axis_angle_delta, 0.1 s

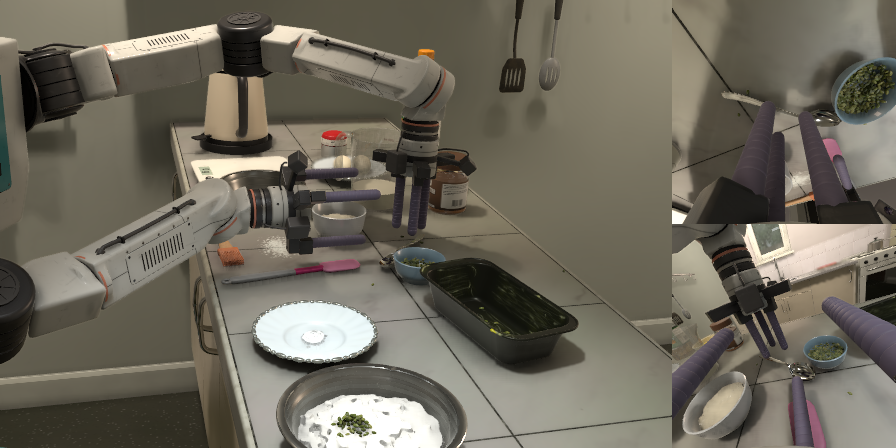R 633 372 118, 71 71 0, 61 -61 50, 116. L 678 480 54, 0 -7 -100, 53 -84 6, 34. Camera 1198 -783 578, -44 82 -36, 88 48 4

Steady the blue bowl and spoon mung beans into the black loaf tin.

right position: 0.0 0.0 0.0; rotation: -0.52 -0.84 0.16 0.1
left position: 0.0 0.1 -0.4
